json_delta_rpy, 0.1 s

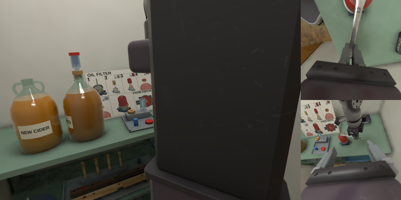R 411 73 318, 40 71 -58, 87 -49 0, 90. L 517 203 137, 4 1 -100, 83 56 4, 13. Base. Camera -429 -52 361, 81 52 -28, 52 -85 -6

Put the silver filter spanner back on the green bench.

{"left": {"position": {"x": -1.3, "y": -0.9, "z": 0.1}, "rotation": {"roll": -0.1, "pitch": -0.1, "yaw": -0.6}, "grip": 0.00}}
